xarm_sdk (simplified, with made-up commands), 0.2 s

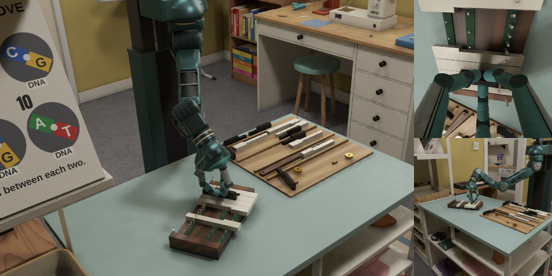R 592 -287 63, 10 13 -99, -100 0 -10, 10, tips 0 -12 151, 9 5 151, -15 9 153. Base. Camera 1479 -984 836, -71 53 -47, 62 78 -6
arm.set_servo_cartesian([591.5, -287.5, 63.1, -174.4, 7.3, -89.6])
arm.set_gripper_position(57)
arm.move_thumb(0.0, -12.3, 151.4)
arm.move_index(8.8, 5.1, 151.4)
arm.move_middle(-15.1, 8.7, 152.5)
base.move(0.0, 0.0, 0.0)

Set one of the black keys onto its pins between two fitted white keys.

arm.set_servo_cartesian([590.7, -286.9, 61.4, -174.4, 7.4, -89.6])
arm.set_gripper_position(0)
arm.move_thumb(0.0, -11.5, 150.6)
arm.move_index(4.8, 2.7, 149.3)
arm.move_middle(-9.1, 5.3, 149.9)
